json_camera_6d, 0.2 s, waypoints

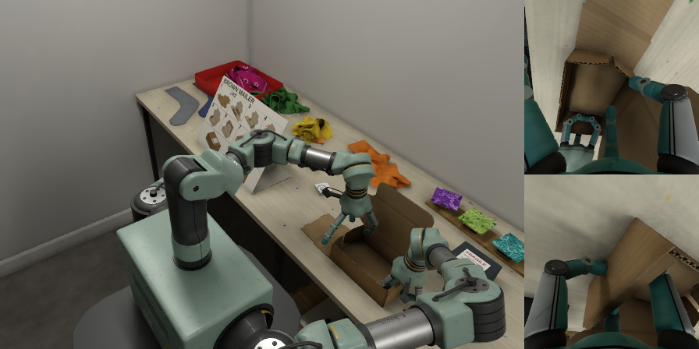R 388 330 1143, -5 68 73, -59 -61 53, 5, tips 0 -15 131, 5 6 131, -6 6 131. L 280 161 1209, 12 75 65, -1 -66 76, 106, tips 0 36 146, 96 -55 128, -31 -19 146. Base. Camera 984, 3 -77 -63
{"right": {"position": [0.388, 0.330, 1.143], "rotation": [-0.804, 0.411, -0.431, -0.593, -0.609, 0.526], "gripper": 0.005, "thumb": [0.000, -0.015, 0.131], "index": [0.005, 0.006, 0.131], "middle": [-0.006, 0.006, 0.131]}, "left": {"position": [0.280, 0.161, 1.209], "rotation": [-0.993, 0.094, 0.073, -0.007, -0.655, 0.756], "gripper": 0.106, "thumb": [0.000, 0.036, 0.146], "index": [0.096, -0.055, 0.128], "middle": [-0.031, -0.019, 0.146]}, "base": [0.000, 0.000, 0.000]}

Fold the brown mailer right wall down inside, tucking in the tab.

{"right": {"position": [0.387, 0.332, 1.145], "rotation": [-0.803, 0.409, -0.434, -0.594, -0.611, 0.523], "gripper": 0.002, "thumb": [0.000, 0.000, 0.120], "index": [-0.013, -0.007, 0.112], "middle": [0.010, -0.006, 0.114]}, "left": {"position": [0.282, 0.162, 1.200], "rotation": [-0.975, -0.033, 0.219, 0.192, -0.618, 0.763], "gripper": 0.106, "thumb": [0.000, 0.037, 0.146], "index": [0.097, -0.056, 0.127], "middle": [-0.031, -0.018, 0.147]}, "base": [0.000, 0.000, 0.000]}
